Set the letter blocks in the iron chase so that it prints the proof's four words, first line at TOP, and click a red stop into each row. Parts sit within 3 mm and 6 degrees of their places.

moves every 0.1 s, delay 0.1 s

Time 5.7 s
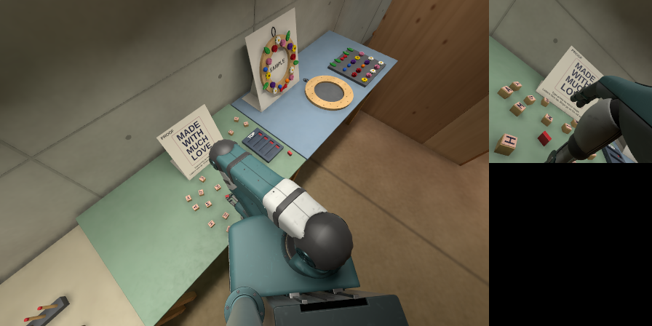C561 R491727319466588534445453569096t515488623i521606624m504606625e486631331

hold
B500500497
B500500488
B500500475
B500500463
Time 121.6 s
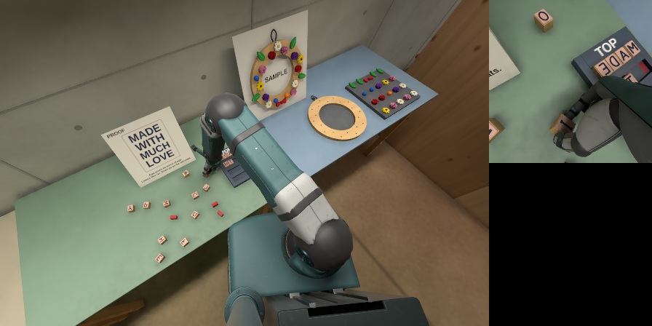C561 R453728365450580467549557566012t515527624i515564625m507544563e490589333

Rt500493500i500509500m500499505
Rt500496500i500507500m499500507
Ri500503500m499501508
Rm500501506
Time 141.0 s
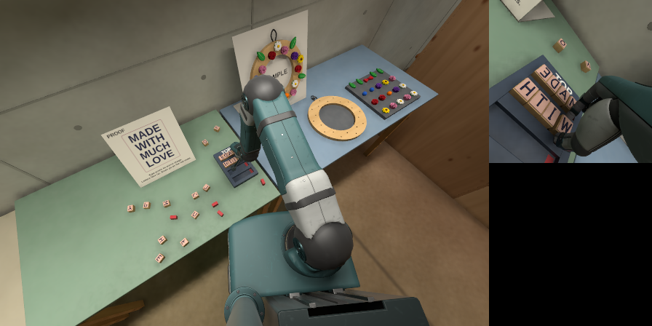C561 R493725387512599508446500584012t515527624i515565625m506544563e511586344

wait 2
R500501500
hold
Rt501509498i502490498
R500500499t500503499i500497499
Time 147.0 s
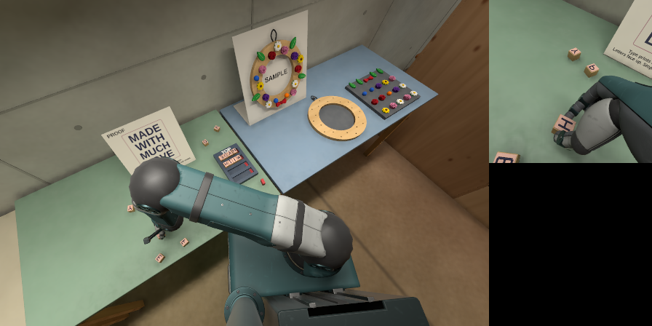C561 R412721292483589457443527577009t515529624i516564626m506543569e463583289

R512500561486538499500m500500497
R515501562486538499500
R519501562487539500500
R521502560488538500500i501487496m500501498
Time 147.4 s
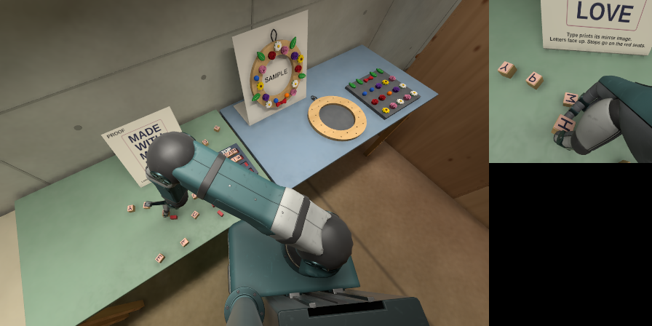C561 R415719313463581454483542589009t515529624i516564626m507544566e468582302

R522509553490533500500
R520516543492527500500
R513519527495517500500
R507517513498508500500
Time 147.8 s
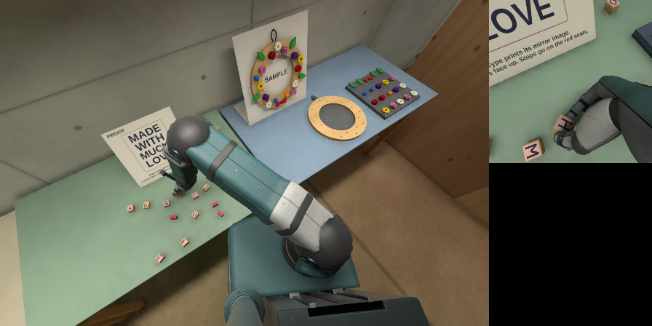C561 R423723339440573468531558575010t515529624i515564625m507544563e473586314

R503512505
R502507502
hold
R501501501
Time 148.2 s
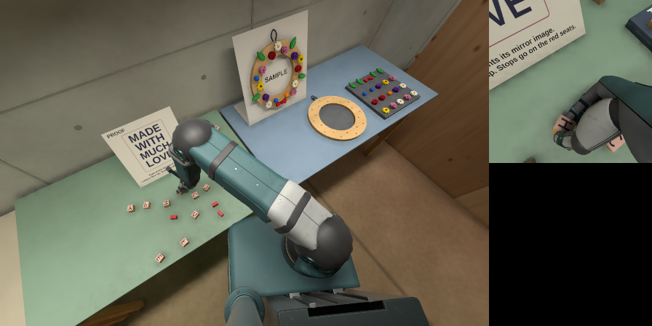C561 R424728342438573471537560571010t515529624i515564625m507544563e473591317

hold
hold
R499499499t500509497i502490497
R499498498t500503499i501497499
R499497498t500499500i500501500
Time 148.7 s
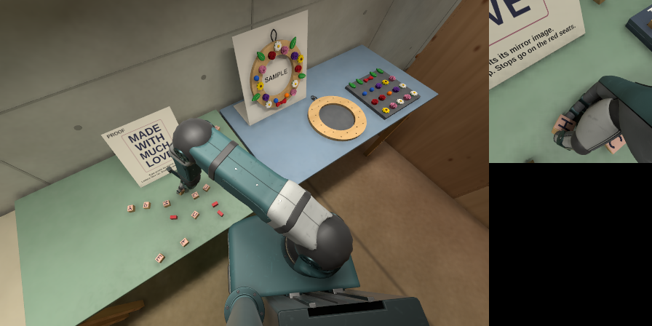C561 R424729342438573471537560571010t515529624i515564625m507544563e473592317

Rt500497500i499503500
R500499499t500495500i499505500
Rt500492500i500508500m500500502
Rt500495500i500506500m500499507
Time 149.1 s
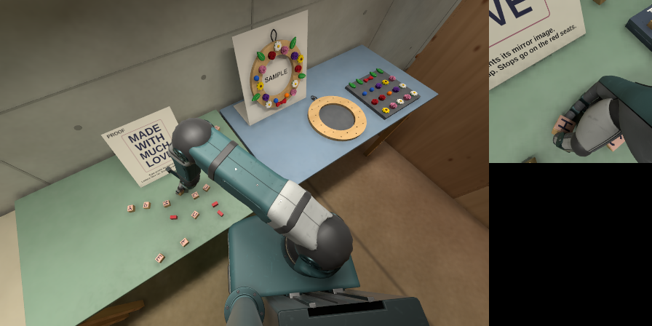C561 R424728342438573471536560571015t515526624i515567626m507544563e473591316

Ri500503500m500498508
Rm500499507
R500499500500499500500t500498500i500502500m500500505
R500493500501499500500m500500502
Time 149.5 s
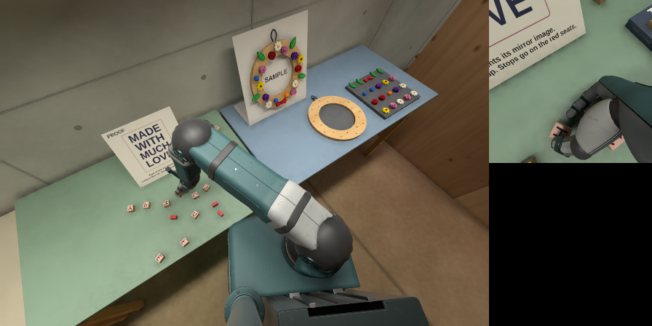C561 R424728341438573471536560571021t515521624i515573626m507543571e473591316

R500488500502497500500m500501502
R499487500505488499500
R498489500510477498500
R496493500514467497500
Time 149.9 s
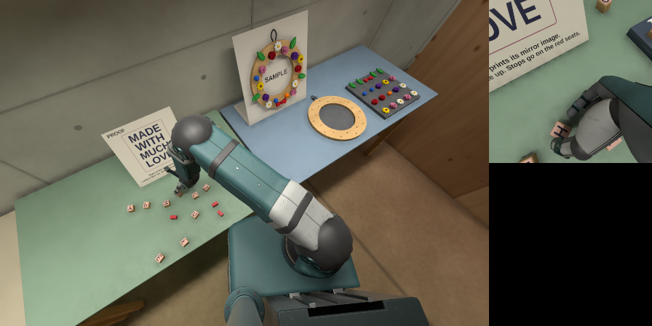C561 R424724341441574468530557577024t515520624i515575626m507543574e474587316

R495497499518461496500
R495498498521458495500
R496498497522457494500
R495498497523458494500
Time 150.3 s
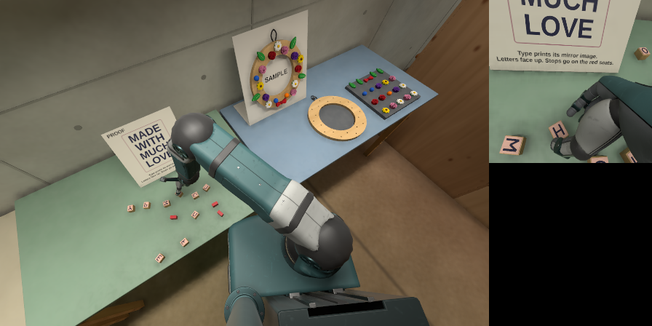C561 R423722341466586463484534593025t515520624i515575626m507544574e475586316

R495499495524458493500
R496501494524459493500
R497502495524462493500
R498503496518472495500
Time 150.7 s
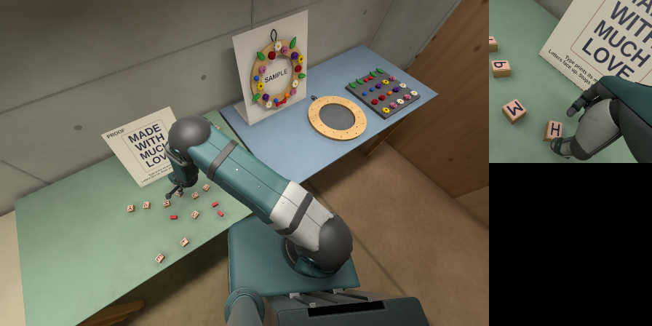C561 R422722340494598484432508573025t515520624i515575626m507544574e473586314

R498503497512482496500
R499501498506491498500
hold
hold
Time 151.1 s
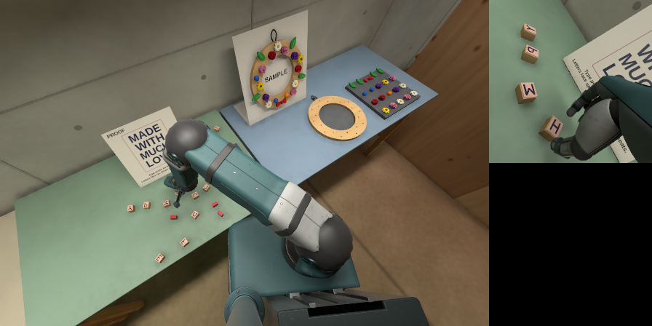C561 R422723340502600503413500549025t515520624i515575626m507544574e472587312

R500500500
R500501500
R499506498500500500500
R499510497500499500500t500505501i500494500
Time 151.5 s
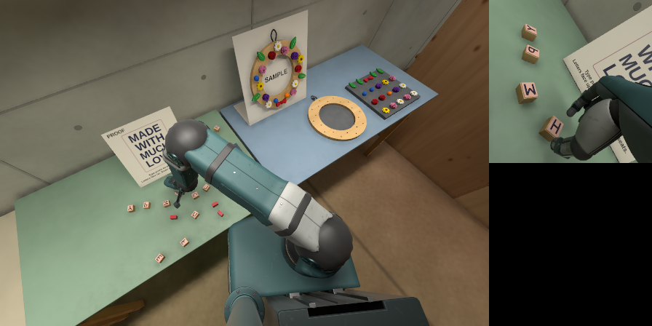C561 R422724340502600503413500549025t515520624i515575626m507544574e472587312

R499510497
R499508498t500505500i500494500
R500505499t500506500i500494500
R500502499t500506500i500494500
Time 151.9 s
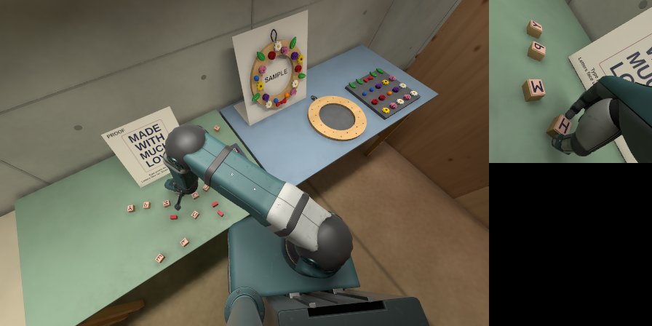C561 R421728339502600503413500549017t515524625i515569626m507544574e471591312

Rt500505500i500494500
Rt501503499i501495499
Rt501508497i502491497m500500498
Rt501513496i502486496m500500497
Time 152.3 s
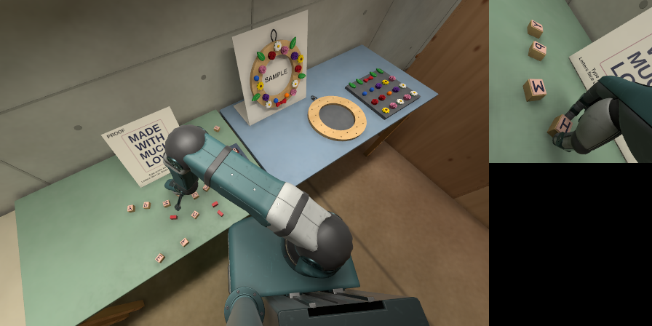C561 R421728339502600503413500549013t515526625i515566626m507544574e470592312

R500499500t501514496i502487496m500500497
R501494501t501514496m500500497
R503487503i502487496m500500497
R512479509500503500500m500500497
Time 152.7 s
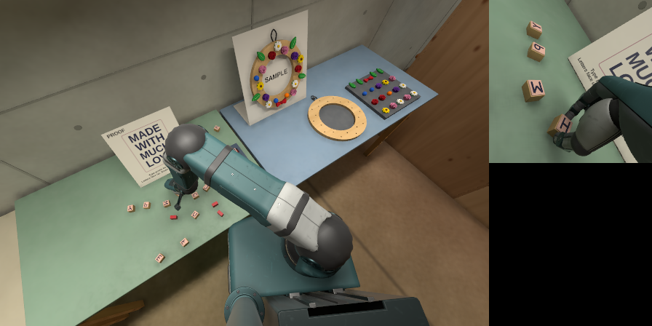C561 R422726339502600503413500549012t515527624i516565626m507544571e471591312

R522474516501505501500t501513497m500500497
R534480524502508502500
R544490530502510502500m500500497
R550497531502511501500
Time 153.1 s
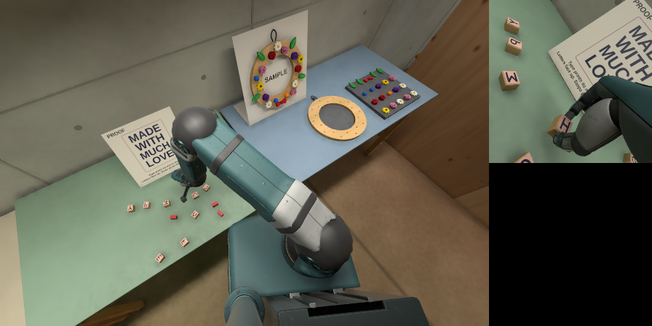C561 R433718347500600505418497556012t515527624i515565625m507544567e476582316

R552500529502512501500m500500497
R553501526502512501500
R554500524503512501500
R553500520503511501500m500501498
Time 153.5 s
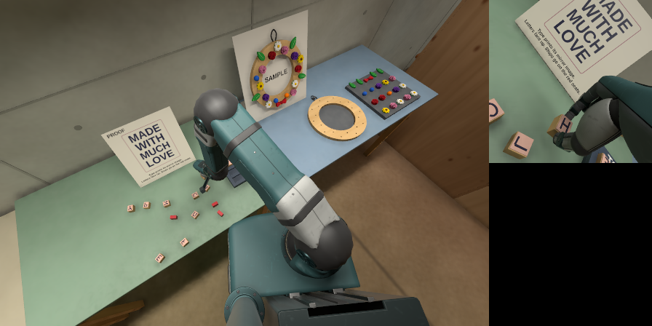C561 R455717359499600508429494570012t515527624i515565625m507544564e486580326

R553500517503511501500
R551500514503511501500
R547501511502510500500
R535501507502507500500
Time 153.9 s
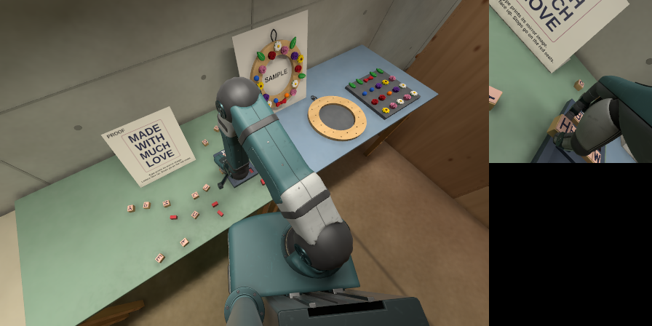C561 R476717365498599512441489580013t515527624i515565625m507545562e497580334

R523500504501505500500
R512500502
hold
hold
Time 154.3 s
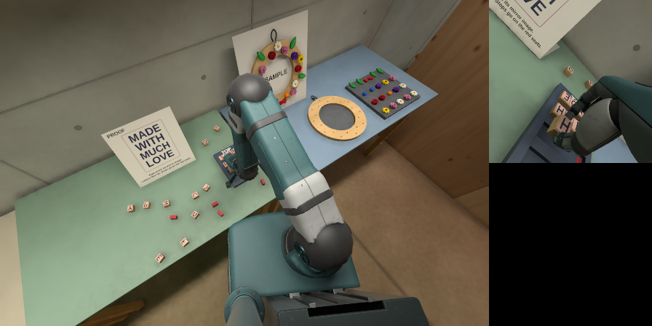C561 R484717367499599513446488584013t515527624i515565625m507545562e503580338

hold
R501506501500501500500
R501511502500502501500
R501511502
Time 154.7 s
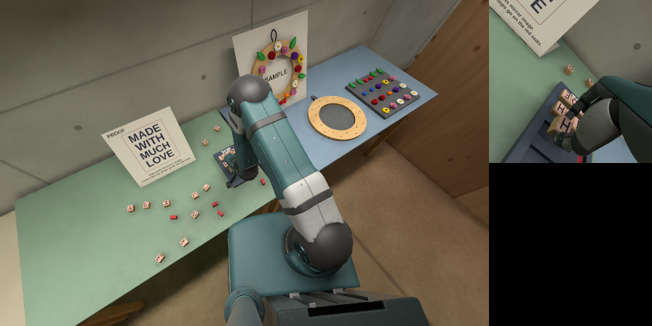C561 R485719367499599513447488584013t515527624i515565625m507545562e503581339

R500509501
R500506499
R499504499500500500500
R500503499
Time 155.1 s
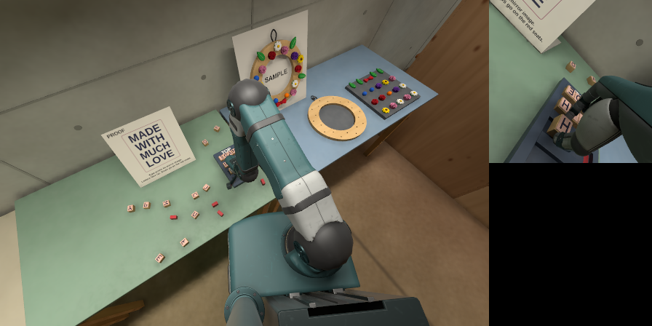C561 R485723367498599513448488584013t515527624i515565625m507545562e503585340

R501502498499500500500
R500501500496500498500
R499502501493500497500
R498504501493500496500
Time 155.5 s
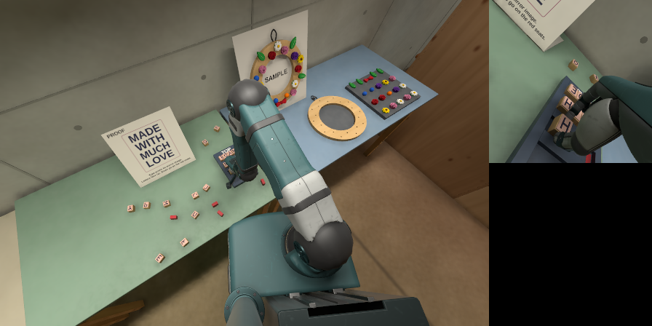C561 R485723367499599511448491585012t515528624i515565625m507545562e503585340

R497505501494500497500
R497504500496500498500
R498502499
hold
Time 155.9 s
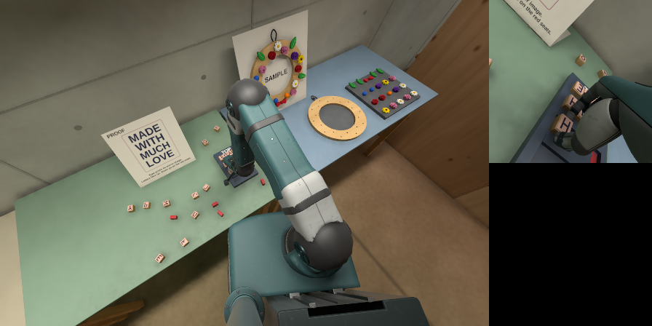C561 R484725367504600502447500585012t515528624i515565625m507545562e502585339

hold
Rt501510498i501490498
R500500499t500503499i500496499
Rt500499500i500501500
Rt500497500i500503500
Rt500496500i500504500
hold
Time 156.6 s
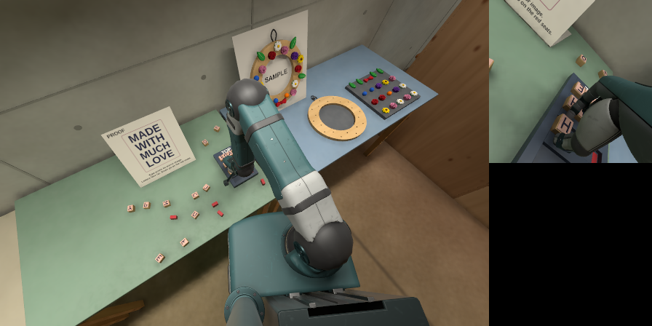C561 R483725367504600502447500585015t515526624i515568626m507545562e502585339

Rm500500501
Rm500499502
R500496500i501501500
R500491500m500500501
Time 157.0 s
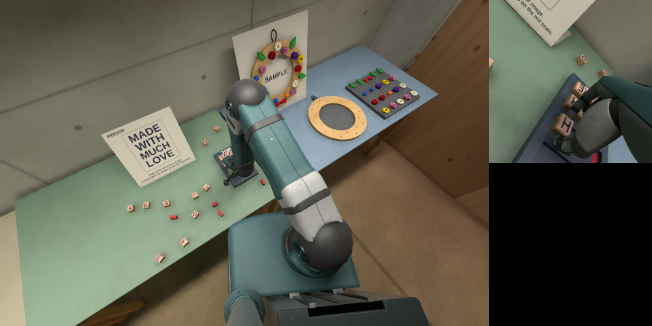C561 R483725367504600502447500585019t514523624i515570626m507544564e502585339

R496486498499500501500t500498500i500502500m500500504
R489483495498501501500t501498500m499500506
R478486490495501502500m499500506
R466493483493501503500m500500506
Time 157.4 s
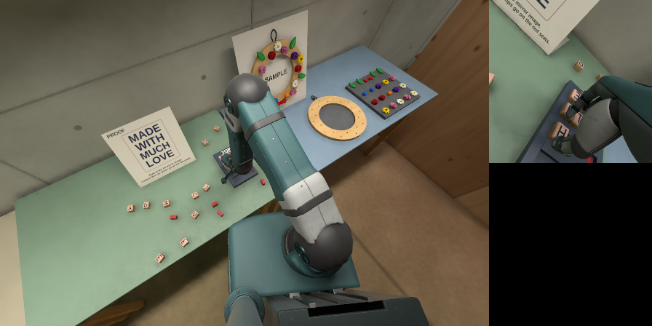C561 R480719365502600499448502585021t515522624i515572626m506544569e501579337

R458498477491501504500m500499504
R454500473490501504500
R454500469490501503500m500500501
R455500466490502502500
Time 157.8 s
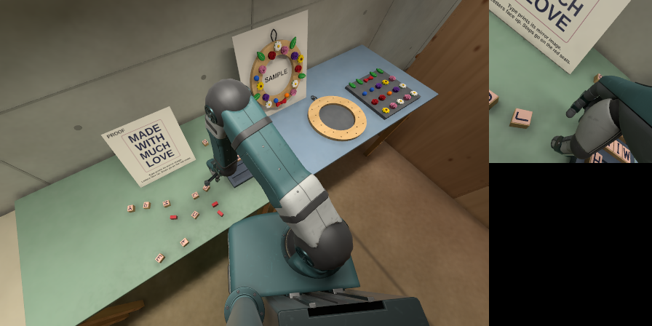C561 R462718354497599486449511585021t515521624i515573626m506543573e492577329

R459501466490502502500
R465504469492502501500m500500501
R476507476494501500500
R487510486
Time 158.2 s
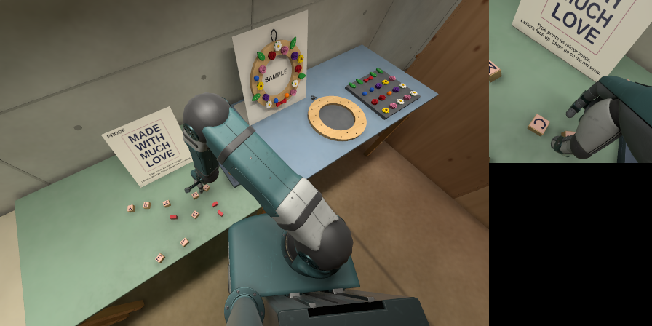C561 R447719342494596474451520585021t515521624i515573626m506543574e482577320

R494509493499500501500
hold
hold
hold
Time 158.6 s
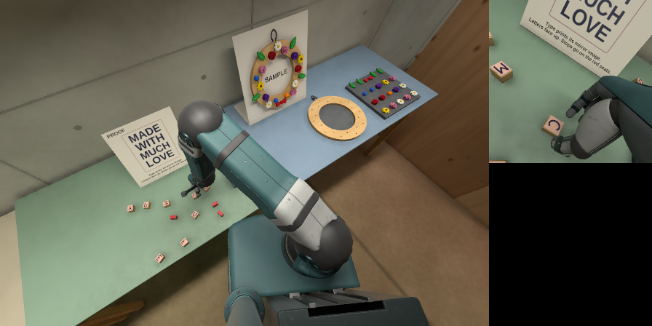C561 R444722338494596471451522584021t515521624i515573626m506543574e479580318

R500500500
R498505499
R496512498500498499500
R494516497500497499500t500505500i500494500
R495515497
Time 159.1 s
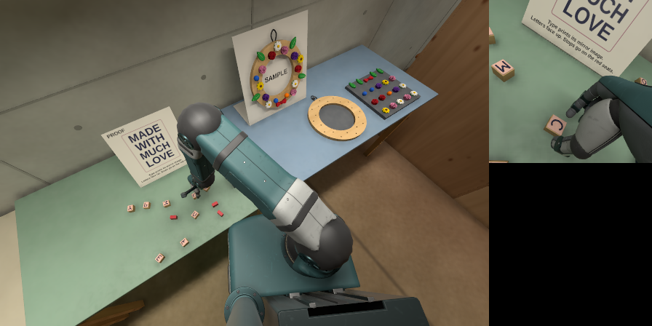C561 R443725338495596471450523584021t515521624i515573626m506543574e478583318

R497510498i500494500
R499505499t499504500i500494500
Ri500494500
Rt500504500i501493500
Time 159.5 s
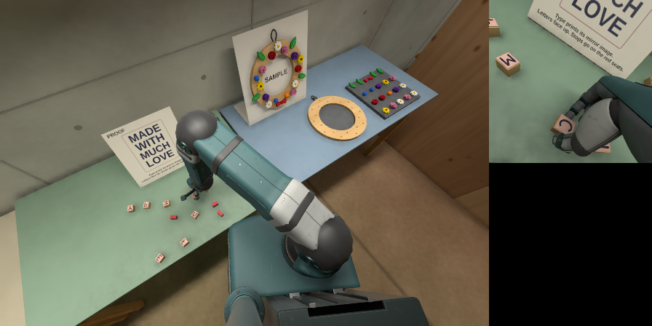C561 R441729336496596471449523583013t515526624i515566626m506543574e476587318

Rt501503499i501495498m500500499
Rt501509498i501491497m500500497
Rt502513496i502488495
R500496500m500500497
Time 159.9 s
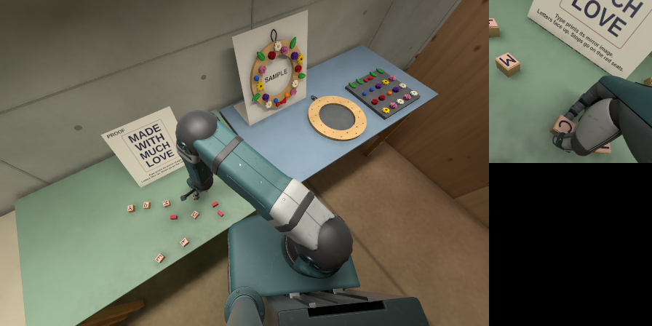C561 R441729337496596471449523583011t515527624i515563625m506543573e476587318

R500488501t501514496i502487496m500500497
R502480506498507501500m500500497
R506476514493517502500m500500497
R510480525489529502500
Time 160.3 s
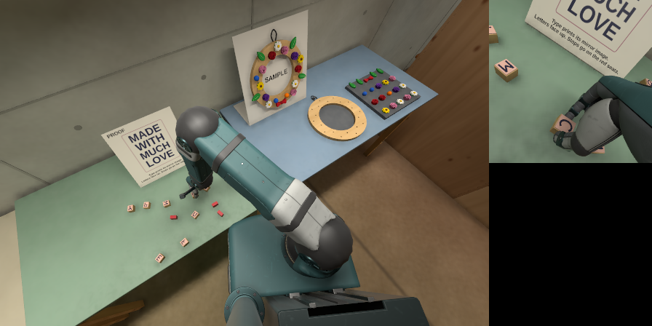C561 R442725338494595470452523584010t516528624i515563625m507544569e478583318

R514491535485541503500t501512497m500500497
R518498539484548504500
R521501540484550504500m500500497
R522505537486546504500
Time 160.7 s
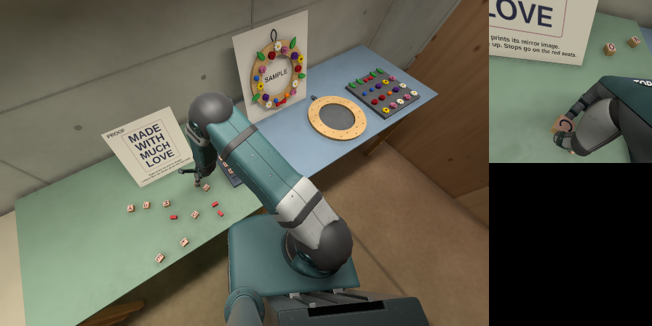C561 R446719350469587461502541591010t516528624i515563625m507544566e485579324

R521512532489540503500m500501498
R516517523492530502500
R509519513496516501500
R504516506498506500500
